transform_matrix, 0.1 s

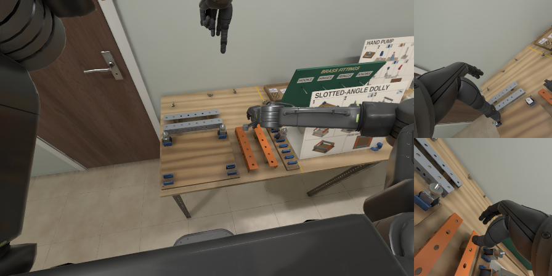R 545 -276 127, 12 -17 -98, 99 2 12, 36, tips 13 15 104, 20 64 106, 6 63 106, -8 34 56, -18 32 49. L 558 -110 462, 0 0 -100, -100 0 0, 81, tips 13 11 103, 20 -89 104, 5 -90 105, -9 -33 55, -18 -33 50. Base. Head -9 54. Camera 126 -13 644, 57 -9 -82, -15 -99 0
right matrix: 0.005 0.992 0.124 0.545 0.986 0.016 -0.169 -0.276 -0.169 0.123 -0.978 0.127; gripper: 0.036; thumb: 0.013 0.015 0.104; index: 0.020 0.064 0.106; middle: 0.006 0.063 0.106; ring: -0.008 0.034 0.056; little: -0.018 0.032 0.049
left matrix: 0.001 -1.000 -0.002 0.558 -1.000 -0.001 0.002 -0.110 -0.002 0.002 -1.000 0.462; gripper: 0.081; thumb: 0.013 0.011 0.103; index: 0.020 -0.089 0.104; middle: 0.005 -0.090 0.105; ring: -0.009 -0.033 0.055; little: -0.018 -0.033 0.050
base: 0.000 0.000 0.000
head: -0.150 0.950

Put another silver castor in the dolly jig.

right matrix: 0.000 0.995 0.096 0.530 0.985 0.017 -0.172 -0.342 -0.173 0.095 -0.980 0.122; thumb: 0.013 0.015 0.105; little: -0.017 0.032 0.050
left matrix: 0.001 -1.000 -0.001 0.558 -1.000 -0.001 0.001 -0.110 -0.001 0.001 -1.000 0.462; thumb: 0.013 0.010 0.103; little: -0.017 -0.033 0.050
